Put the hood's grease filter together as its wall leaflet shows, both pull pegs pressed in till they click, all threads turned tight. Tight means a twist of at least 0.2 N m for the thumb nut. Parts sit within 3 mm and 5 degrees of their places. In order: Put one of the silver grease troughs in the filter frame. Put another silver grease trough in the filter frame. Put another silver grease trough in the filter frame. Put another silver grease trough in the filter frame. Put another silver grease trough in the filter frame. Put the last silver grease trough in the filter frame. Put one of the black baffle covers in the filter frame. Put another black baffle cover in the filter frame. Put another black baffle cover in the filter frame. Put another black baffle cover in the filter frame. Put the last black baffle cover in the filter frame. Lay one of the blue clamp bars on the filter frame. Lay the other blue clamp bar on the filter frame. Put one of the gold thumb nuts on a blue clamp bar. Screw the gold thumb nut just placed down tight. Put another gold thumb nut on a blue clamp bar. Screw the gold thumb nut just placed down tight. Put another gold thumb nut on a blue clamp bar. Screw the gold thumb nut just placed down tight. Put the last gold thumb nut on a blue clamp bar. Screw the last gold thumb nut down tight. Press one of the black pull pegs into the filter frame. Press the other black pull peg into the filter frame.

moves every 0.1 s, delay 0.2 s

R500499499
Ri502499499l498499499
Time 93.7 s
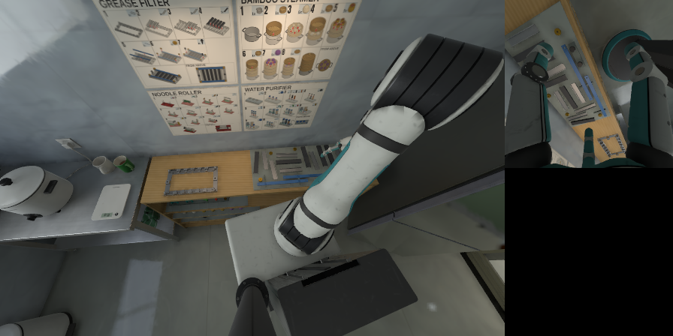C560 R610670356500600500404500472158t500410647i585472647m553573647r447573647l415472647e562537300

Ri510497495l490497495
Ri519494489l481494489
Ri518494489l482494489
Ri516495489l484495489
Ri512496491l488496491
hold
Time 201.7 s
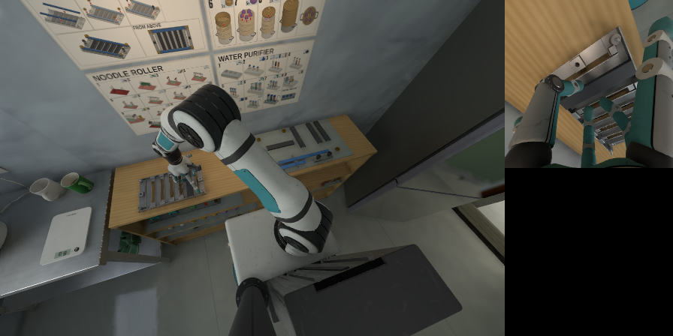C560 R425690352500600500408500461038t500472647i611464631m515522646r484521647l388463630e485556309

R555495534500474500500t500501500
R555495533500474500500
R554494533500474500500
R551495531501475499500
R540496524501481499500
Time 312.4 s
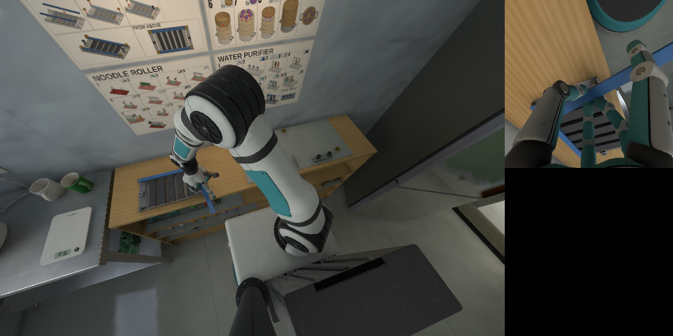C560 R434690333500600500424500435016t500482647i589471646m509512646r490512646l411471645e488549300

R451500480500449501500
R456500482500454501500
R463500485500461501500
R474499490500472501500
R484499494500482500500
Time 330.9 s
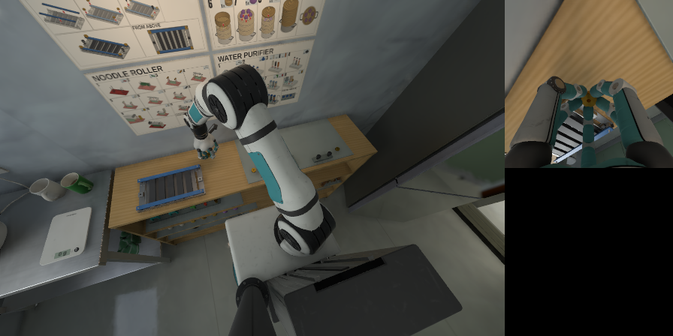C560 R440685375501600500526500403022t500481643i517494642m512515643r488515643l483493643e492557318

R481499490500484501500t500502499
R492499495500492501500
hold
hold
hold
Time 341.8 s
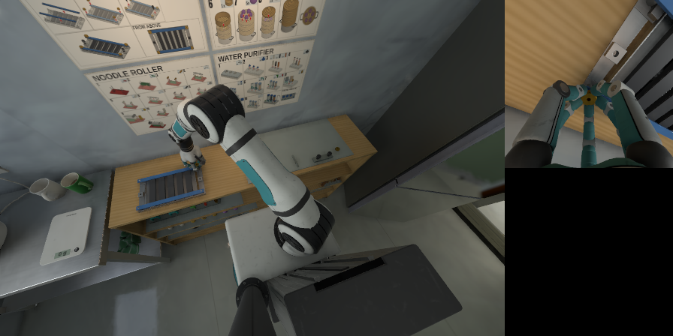C560 R427697370500600500405500530019t500482647i518495646m510514647r490514647l483494647e484566319

R501499499500553500500
R501499499500552500500
R501499499500552500500
R501499499500553500500
R501499499500553501500
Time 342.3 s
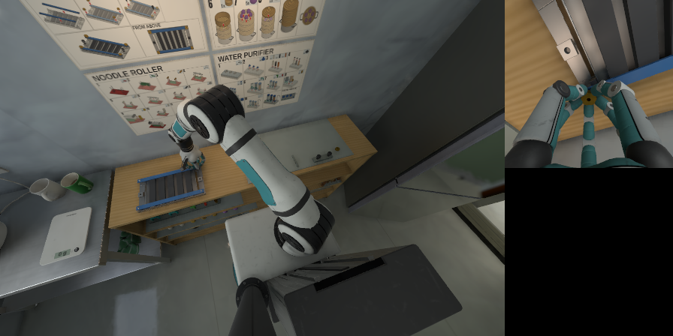C560 R427697370500600500462500592019t500482647i518495646m510514647r490514647l483494647e484566319

R501499499500552501500
R501499499500552500500
R501499499500552500500
R501499499500553500500
R501499499500553500500
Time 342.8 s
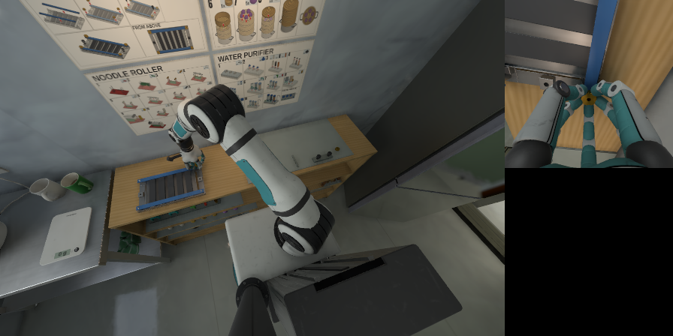C560 R427697370500600500563500578019t500482647i518495646m510514647r490514647l483494646e484566319

R501499499500552500500
R501499499500552500500t500510495i488504494m491488493r507487493l512505493
R501499500500553500500t500503498i496501498m497496498r502496498l504502498
R501499500501551500500t500499500i501500500m500501500r500501500l499500500
R501499499501535500500
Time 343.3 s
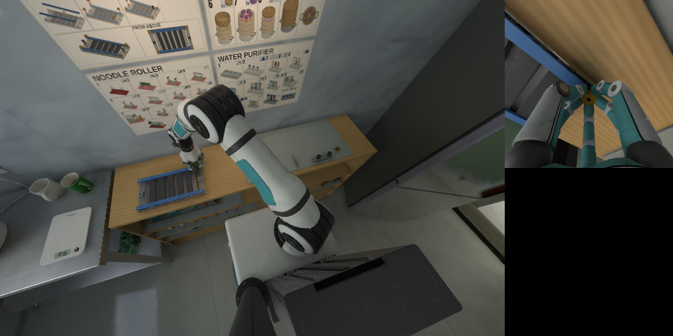C560 R427697370500600500600500501020t500482647i518495646m510514647r490514647l483494647e484566319

Rt500499500m500501500r500500499
R501500500500503501500i501500499m500500499r499500499l500499499
Rt500497499i503500499m502502499r497502499l497498499
Rt500493500i507498500m505506499r494506500l493497500
R501498499500499500500t500494500r495506500
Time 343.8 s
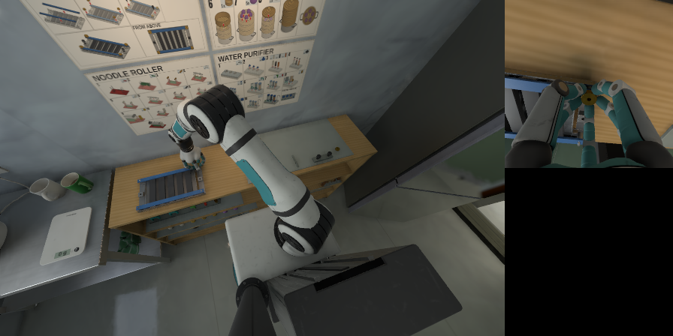C560 R427698370500600500588500452024t500480647i520494646m512516648r489516647l481494647e484566319

R501498499500486500500i503498501m502504500r498503500l496499501
R501498499500466500500l499500500
R501499500500452500500
R501499500500448500500
R501499500500448500500m500499500
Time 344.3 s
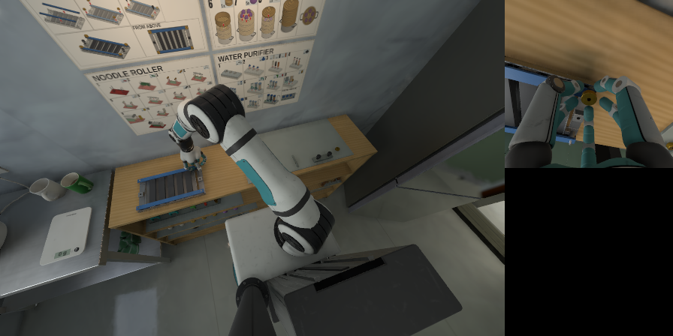C560 R427697370500600500599500483037t500473647i525492647m515522647r484521647l475491647e484566319

R501499499500448500500
R502499499500447500500
R502499499500447500500
R501498500500448501500
R501498500500448501500
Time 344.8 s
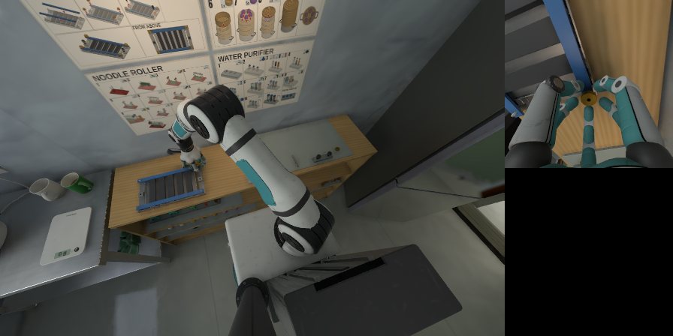C560 R427698370500600500569500572037t500473647i525492647m515521647r484521647l475492646e484566319

R501499499500448500500
R501499499500448500500
R501499499500447500500
R501498500500447500500
R501498500500448500500
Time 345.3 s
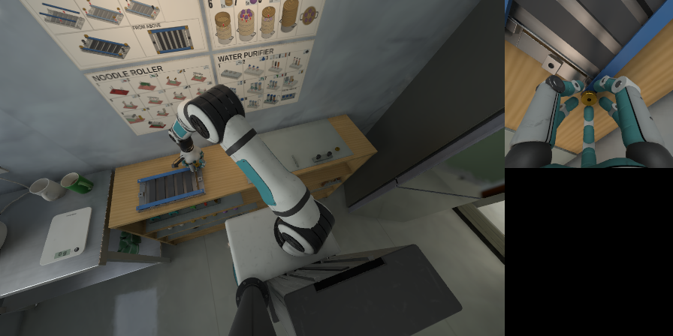C560 R427698370500600500489500599036t500473647i525492647m515521647r484521647l475492646e484566319

R501499500500448500500
R501499499500448500500
R501499499500448500500
R501499499500448500500
R501499499500448500500
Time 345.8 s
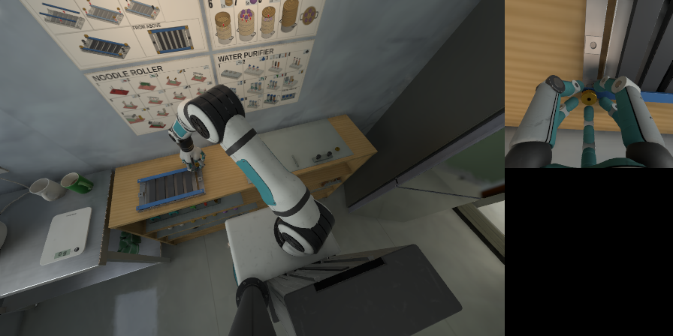C560 R427697370500600500411500546036t500473647i525492647m515521647r484521647l475492646e484566319

R501498499500447500500
R501498499500447500500
R501499499500448501500
R501499500500448501500
R502499500500448500500
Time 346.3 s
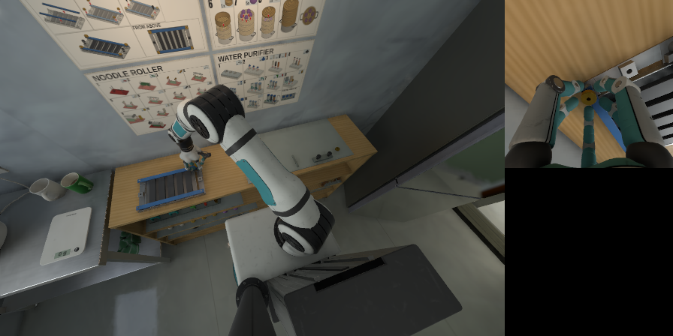C560 R427697370501600500412500453036t500473647i525492647m515521647r484521647l475492646e484566319

R502499500501448500500
R501499499500448500500
R501498499500447500500t500502500i498501500m499499500r501499500l501501500
R501498499500447500500t500506500i495502500m497496500r503496500l504502500
R501499499500448501500
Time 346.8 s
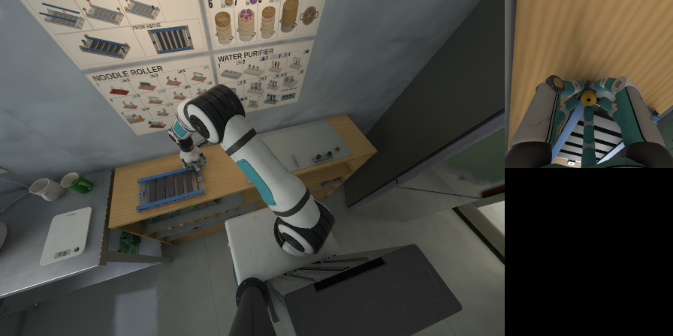C560 R427697370500600500499500400036t500473647i525492647m515521647r484521647l475492646e484566319

R501499500500464501500t500506500i495502500m497496500r503496500l505502500
R501499500500484500500t500506500i495502500m497496500r503496500l505501500
Rt500506500i495501500m497496500r503496500l505501500
Rt500500499i494501500r503496500l505502500
R502499499500501500500t500503498i496501498m498497498r502497498l503501498
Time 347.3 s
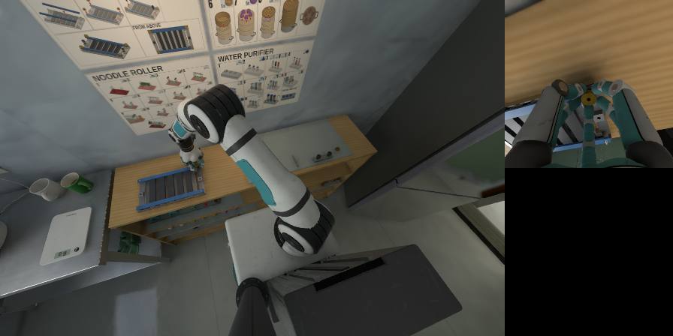C560 R427697370500600500558500419023t500481647i519494647m512516647r488517647l481494647e484566319

R502499499500516500500t500509495i490503494m494491494r506491494l509503494
R501500499500537500500t500514493i484506489m490486490r510487490l515505490
R501499499500549500500t500515492i482507488m489485489r511485489l518506489
R501498499501552500500i482507489
R501498499501553500500r509485490l517505491
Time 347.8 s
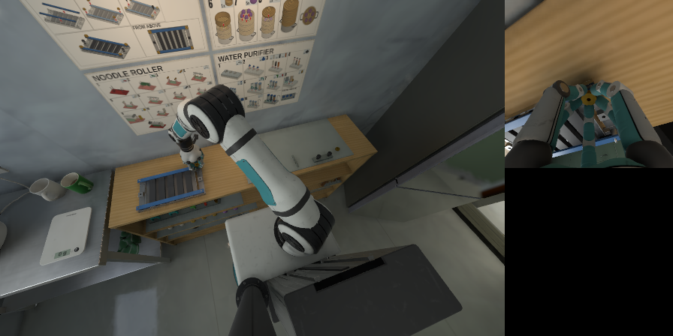C560 R427697370500600500526500404020t500482647i517494646m511514646r490515646l483494646e484566319

R501498499500553501500
R501498499500552501500
R501498499500552500500
R501498499500552500500
R501499500500553500500
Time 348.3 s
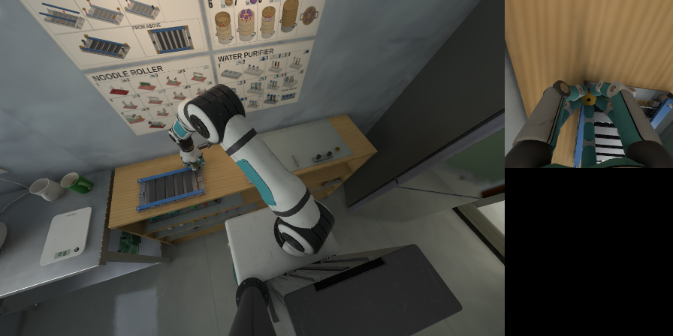C560 R427698370500600500443500418020t500483647i517494646m511514646r489515646l483494646e484566319

R501498500500553500500
R501498500500552500500
R501499500500552500500
R501498500500552500500
R501498500500553501500
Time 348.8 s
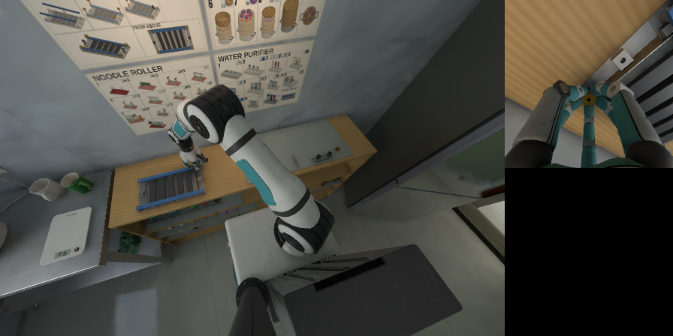C560 R427698370501600500401501511020t500483647i517494646m511514646r490515646l483494646e484566319

R501499500500553501500
R501498500500552500500
R501498500500552500500i483507490m490486490r509484490l517506490
R501499500500552500500
R501499500500553500500
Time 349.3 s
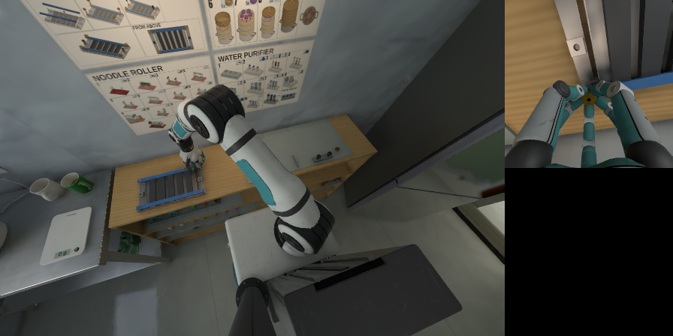C560 R427698370500600500445500583020t500483647i517494646m511514646r490515646l483494646e484566320

R501499500500553500500
R501499499500552500500
R502499499501552500500
R502499499501552500500
R502499500500553500500
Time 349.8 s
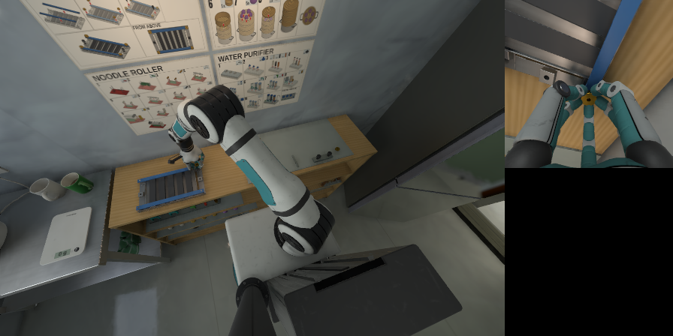C560 R427698370500600499547500588020t500483647i517495646m510514646r489515646l483494646e484566319

R502498500500553500500
R501499499500552500500
R501499499500552500500t500510495i487504493m493490494r506489493l512505493
R502498499500553500500t500503498i496501498m498497498r502496498l504501498
R502499499501551500500t500499500i501500500m501500500r499500500l499500500
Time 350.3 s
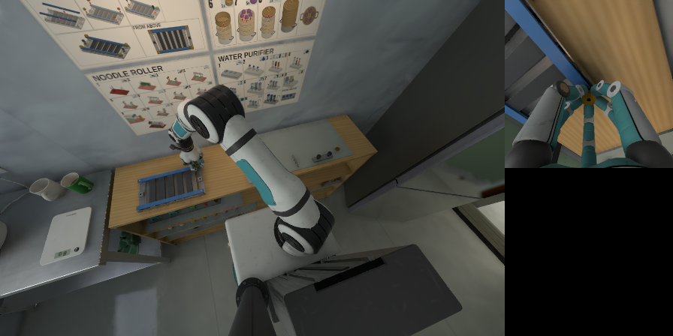C560 R427698370500600500599500511020t500483647i517495646m511515646r489515646l483494646e484566320

R501499499501535500500
R501499499500514500500t500499500i501500500m500501500r500501500
Rr499501500l499500500
Rt500497499i503500499m501503499r498503499l497498499
Rt500493499i506498499m504506499r496505499l493497499
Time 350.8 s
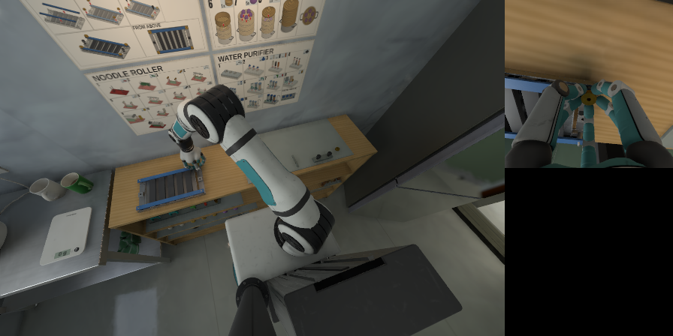C560 R427698370500600500588500452024t500480647i519494647m512516647r488517647l481494647e484566319

R501499500500489500500m504505500r497504500l494498500
R501498500500468500500t500496501m502503501l496500501
R501498499500453500500t500499501
R501499499500448501500
R501499499500448501500
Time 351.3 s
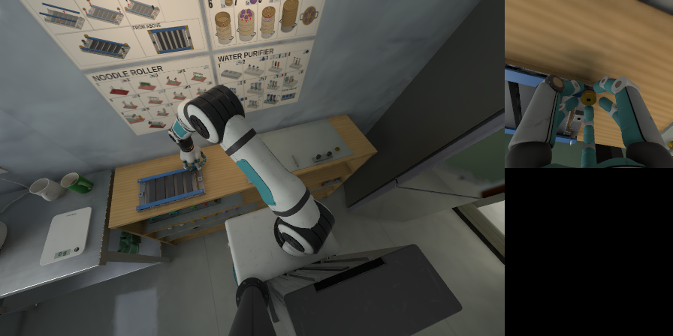C560 R427698370500600500596500472036t500473646i525492646m515521646r485521646l475492646e484566320

R501499500500448500500i500500501
R501499500500447500500
R501499499500447500500
R502499499500448500500
R501498499500448500500
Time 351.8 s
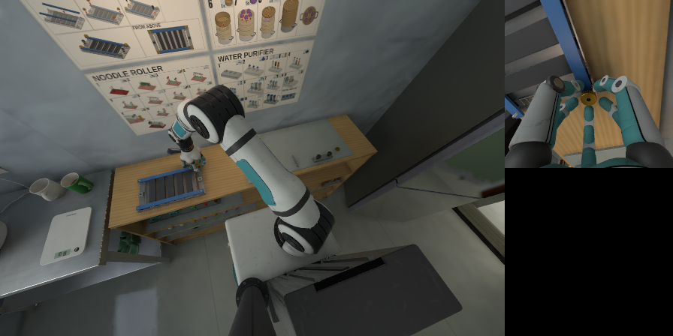C560 R427698370500600500570500571036t500473647i525492647m515521647r485521646l475492647e484566319

R501498500500448501500
R501499500500448501500
R501499500500448500500
R501499499500447500500
R501499499500447500500
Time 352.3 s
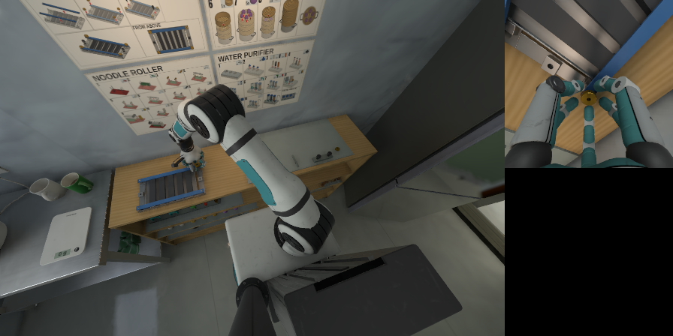C560 R427698370500600500481500598036t500473647i525492647m515521647r485521646l475492647e484566320

R501499499500448500500
R501499500500448500500
R501499499500448500500
R502499499500448500500
R501498499500448500500
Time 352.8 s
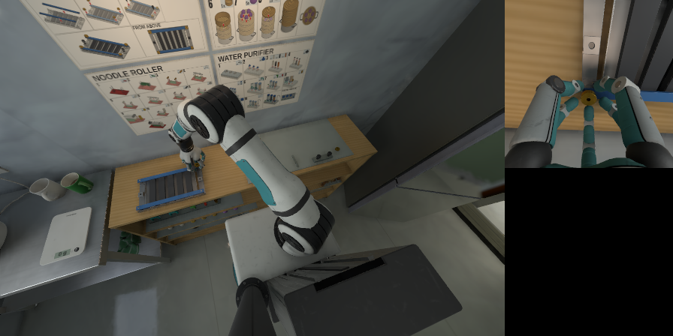C560 R427698370500600500412500548036t500473647i525492647m515521647r485521646l475492647e484566320

R501498500500447500500
R501499500500447500500
R501499499500448500500
R501499499500448501500
R501499499500448501500
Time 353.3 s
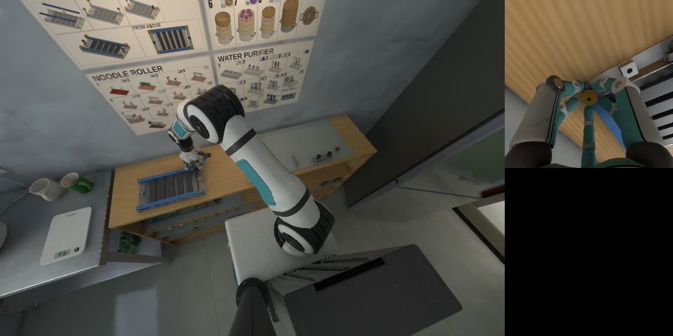C560 R427698370501600500416500446036t500473647i525492647m515521647r485521646l475492647e484566319

R502499500500448500500
R501498500501448500500
R501499499500448500500t500503500i498501500m499499500r500499501l502500500
R501499499500447500500t500506500i494502500m497496500r502497501l505501500
R501499499500448501500t500506500r503496500
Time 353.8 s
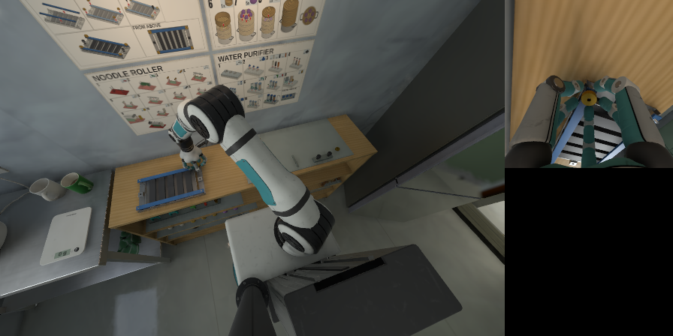C560 R427698370500600500497500400036t500473647i525492647m515521647r485521646l475492647e484566319

R501498499500461501500t500506500i494502500m497496500r504495500l505502500
R502498500500482500500t500506500i494502500m497495500r504495500l505502500
R501499500t500506500i494502500m497495500r503495500l505502500
Rt500501499i499500499m497495500r501499499l503501500
Rt500506497i493502496m496495497r504494496l506502497
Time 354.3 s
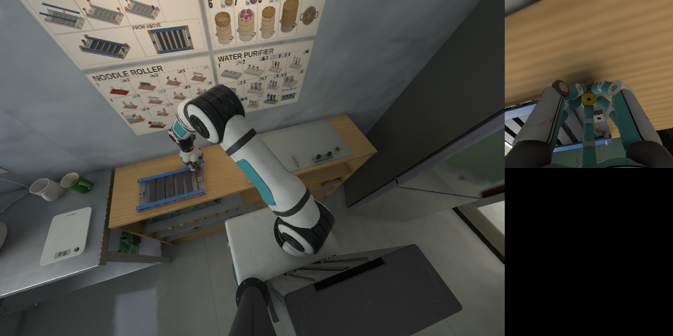C560 R427698370500600500558500418024t500481648i519494648m512516647r488516647l480494647e484566319

R501500499500514500500t500511494i486504492m492489492r508488492l512504493
R501500499500535500500t500516492i480506489m489485488r512484489l518506489
R501499499500548500500t500515492i480506488m488484488r511483489l518505489
R501499499500552500500
R501499499501552500500m489485489l517505490
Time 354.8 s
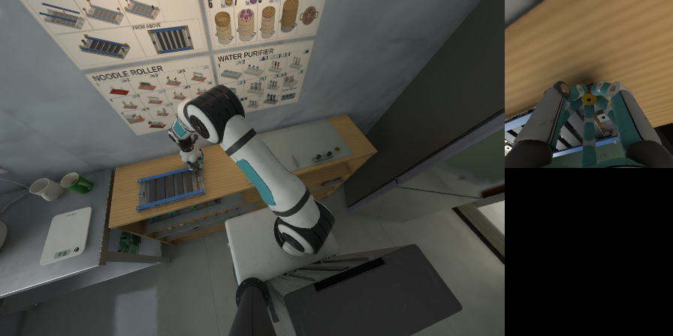C560 R427698370500600500528500404020t500483647i517495647m511514647r490515647l483495646e484566319

R501499499501552500500
R501499499500552500500
R501499500500553501500
R501499500500553501500
R501499499500552500500
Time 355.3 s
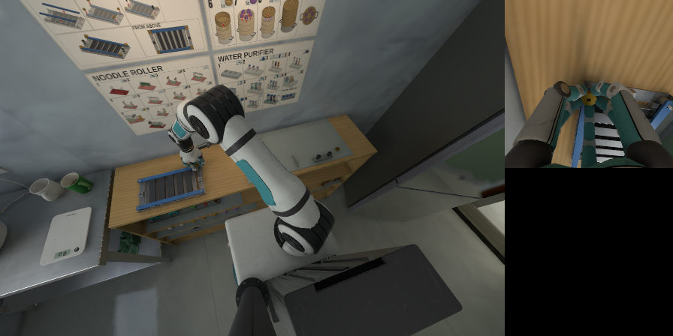C560 R427698370500600500437500423020t500482647i517495647m511514646r490515647l483494646e484566319

R501499499500552500500
R501499500500553500500
R501499500500553500500
R501499500500552500500
R501499500500552501500i481506489r509483490
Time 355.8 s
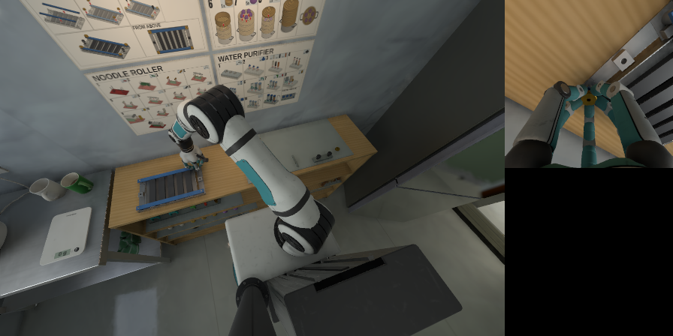C560 R427698370501600500400501509020t500482647i517495647m511514646r490515647l483494646e484566319

R501499500500552501500
R501499499500553500500
R501499500500553500500
R501499500500552500500
R501499499500552500500
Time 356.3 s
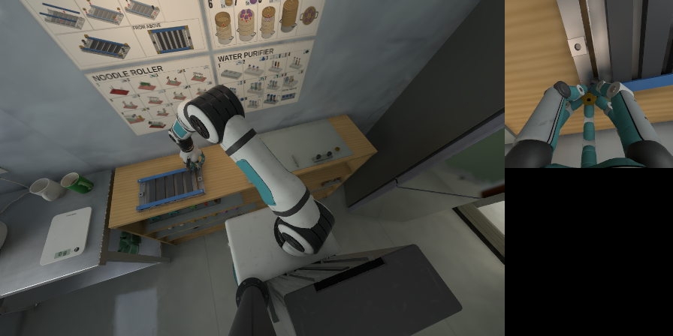C560 R427698370500600500443500582020t500482647i517495647m511514646r490515647l483494646e484566320

R501499499500552500500
R501499499500553500500
R502499500500553500500
R502499500501552500500
R501499499501552500500
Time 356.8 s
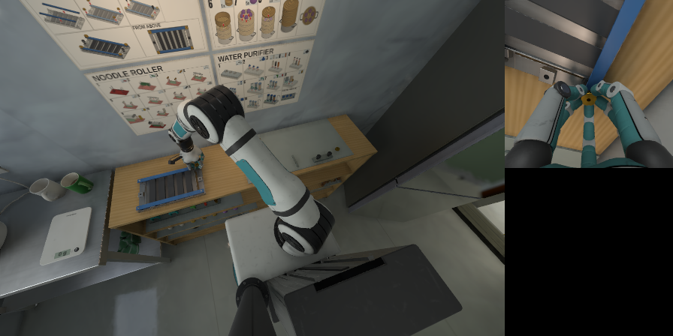C560 R427698370500600499545500589020t500482647i517495647m510514646r489515647l483494646e484566320

R501499499500552500500
R501499499500553500500
R502499499500553500500t500511494i485503492m491489492r507487492l513505493
R502499499501552500500t500504498i495501498m497496498r503495498l504502498
R501499499501551500500t500499500i501500500m500501500r500501500l499500500
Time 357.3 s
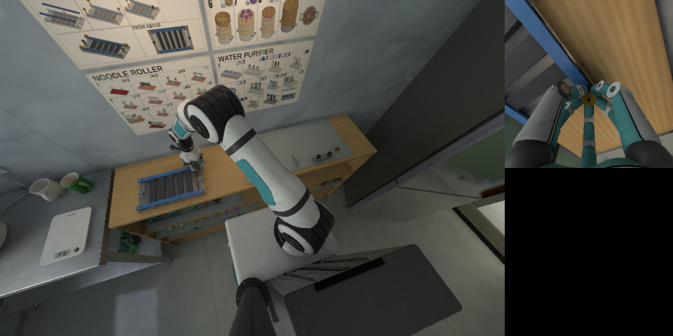C560 R427698370500600499597500522020t500483647i517495647m511514646r489515647l483494646e484566320

R501499499500537500500
R501500500500517500500m500501500r499500500
Rt500500499i500500499r499500499l499499499
R501499499t500497499i503500499m502502499r497502499l498499499
Rt500493499i506498499m504506499r495505499l493497499
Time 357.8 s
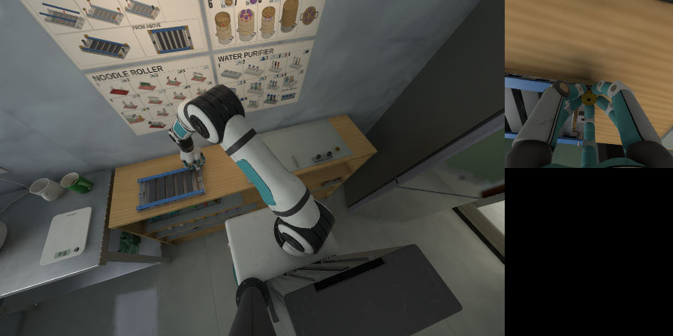C560 R427698370500600500588500452023t500480648i519494647m512516647r489517647l481494647e484566320

R501498500500491500500t500492500i506498500m504506500r495505500l493498501
R501498500500472500500t500496500i504498500m503504500r498503500l496499501
R501499499500455500500
R501499499500448500500
R501498499500448500500t500501500
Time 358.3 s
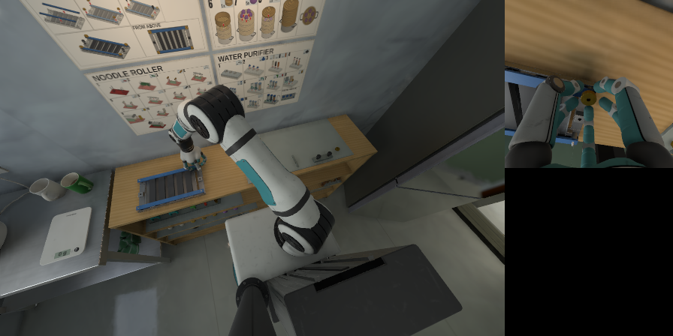C560 R427698370500600500597500478037t500473647i525492646m516521646r484521646l475492647e484566319

R501498499500448500500m500499500
R501498499500448500500
R501498500500448500500
R501499500499447500500
R501499500499447500500
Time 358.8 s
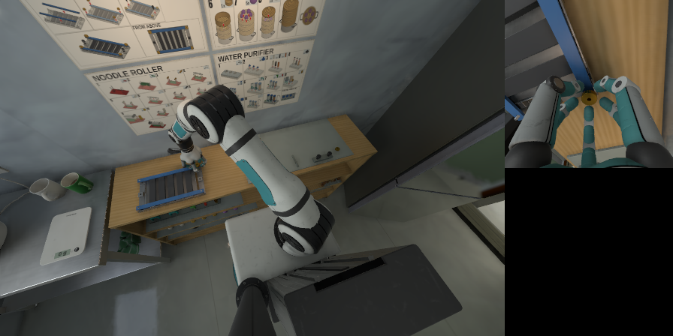C560 R427698370500600500573500568036t500474647i525492646m516521646r485521646l475492647e484566319

R502499499500448501500
R502498499500448501500
R501498499500448500500
R500498500500448500500
R501499500500448500500
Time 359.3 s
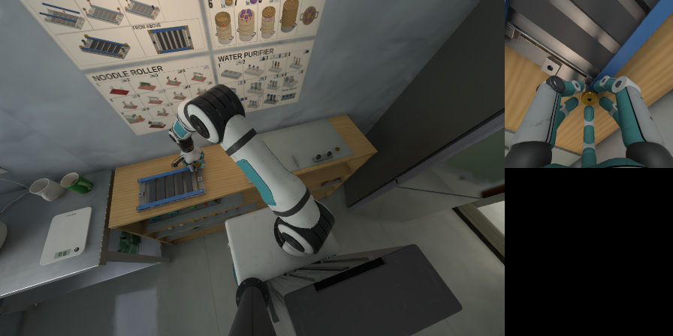C560 R427698370500600500485500599036t500474647i525492646m516521646r485521646l475492647e484566319

R502498500500448500500
R502498499500447500500
R501498499500447500500
R501499499500448500500
R501499499500448500500
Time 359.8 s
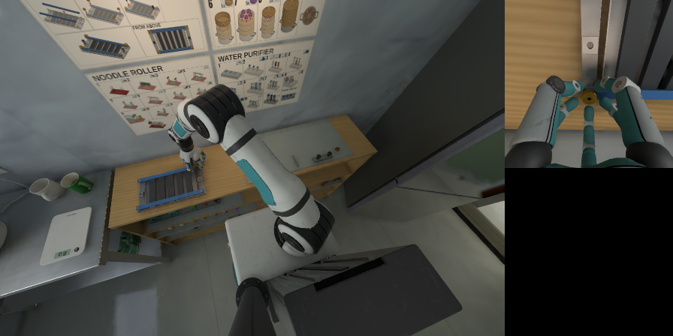C560 R427697370500600500410500543036t500474647i525492646m516521646r485521646l475492647e484566319

R501498499500448500500
R501498499500448501500
R501498500500448501500
R501499500500447500500
R501498500501447500500
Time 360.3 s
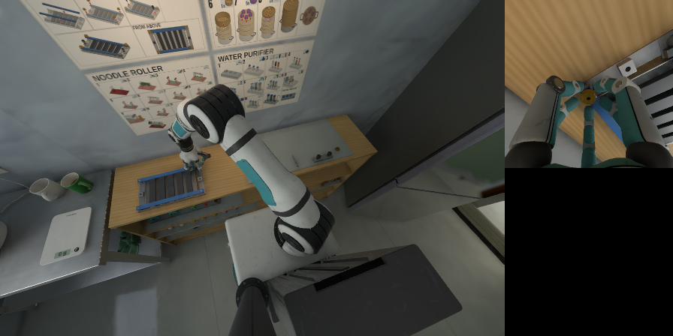C560 R427697369500600500414500450036t500474647i525492646m516521646r485521646l475492647e484566319

R501498499500448500500
R501498499500448500500
R501499499500448500500t500501500m500501500l501500500
R501499499500448501500t500505500i496501500m498498500r502497500l504501500
R501498499500448501500t500505500m497497500r502496500l505501500
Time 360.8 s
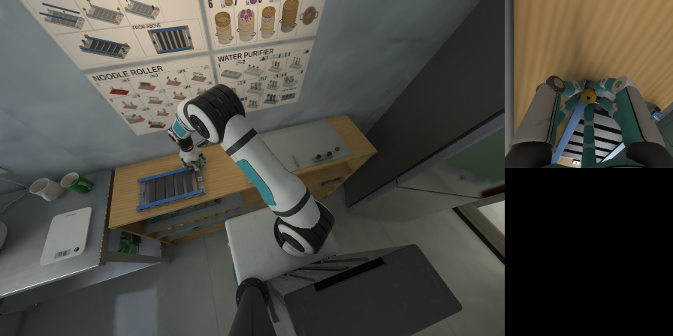C560 R427697370500600500484500401036t500474647i525492646m516521646r485521646l475492647e484566319

R501498500500457500500t500506500i496501500r503496500l505502500
R501498500500477500500t500506500i495501500m497497500r503496500l505502500
Rt500506500i495501500m498497500r503496500l505502500
R502499499t500501499i495502500m498497500r503496500l506502499
Ri495502500m498496500r500499500l501500499
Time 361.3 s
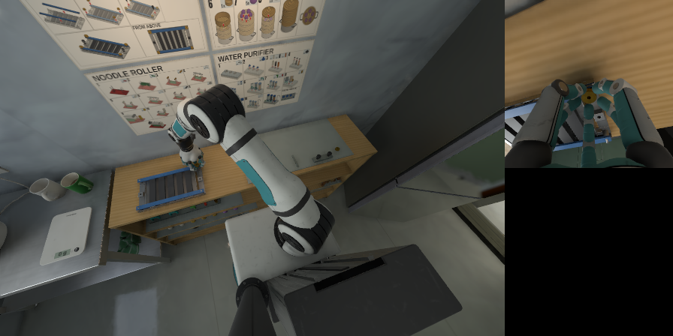C560 R427697370500600500558500418026t500481647i521493647m513518646r487517647l480494647e484566319

R502500499500510500500i500500499m497496500l501500499
R502500499500531500500t500504499i496502498m499498499r503496498l505502498
R501500499500547500500t500509496i489504494m495494495r507490494l513504494
R501499499500552500500t500514493i483507490m491489491r511485490l519506489
R501499499500552500500t500515492i481507489m489487490r511484489l520506488
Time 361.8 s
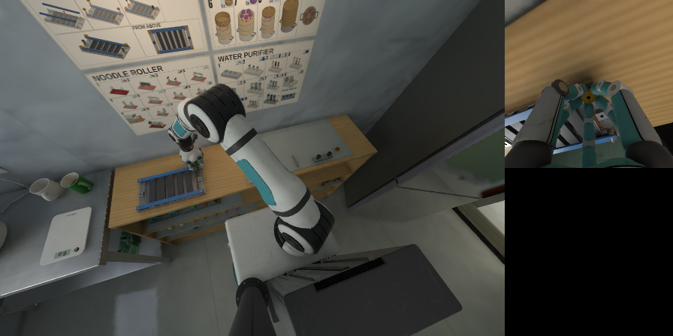C560 R427697370500600500531500405022t500481647i518493647m511515647r489515647l482494647e484565319

R502500499500553500500t500514493
R502502499500553500500t500507496i488503494m494492495r506491494l511503494
R502503499500553499500t500506497i487504493m493492494r507490493l512504493
R501503499500552499500t500507496i486504492m493491493r508489492l514504492
R502503499500552500500t500508496i485505491m492490493r509488492l515505491
